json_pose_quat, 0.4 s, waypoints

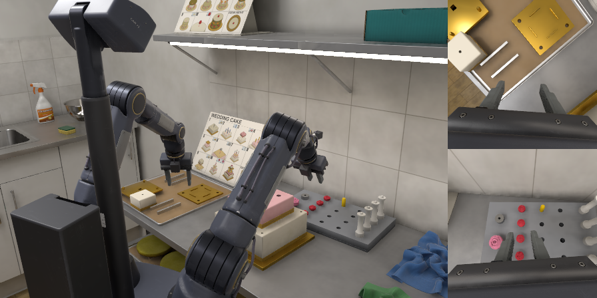R 728 -221 168, 57 -8 -82, -15 -99 0, 30. L 545 241 141, 23 11 -97, 43 -90 0, 64. Base. Camera -573 -590 749, 82 47 -33, 48 -87 -3
{"right": {"position": [0.728, -0.221, 0.168], "rotation": [0.020, 0.950, -0.071, 0.302], "gripper": 0.030}, "left": {"position": [0.545, 0.241, 0.141], "rotation": [0.030, -0.967, -0.221, -0.125], "gripper": 0.064}, "base": [0.000, 0.000, 0.000]}

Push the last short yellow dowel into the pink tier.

{"right": {"position": [0.824, -0.306, 0.097], "rotation": [0.044, 0.932, -0.122, 0.340]}, "left": {"position": [0.546, 0.241, 0.141]}}
